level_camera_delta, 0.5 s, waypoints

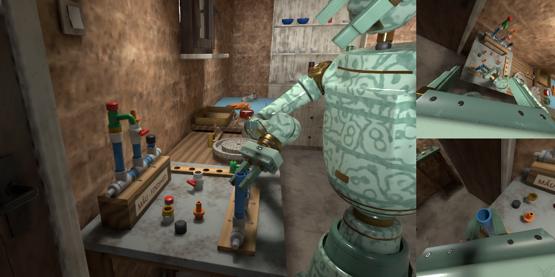R 78 322 605, -66 58 -48, -59 1 81, 25. L 200 -43 445, -57 73 37, 12 -36 92, 110. Base. Camera 1242, 0 31 95, 100 1 0

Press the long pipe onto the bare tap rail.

R500523500500500500475 L500500500 B500500500
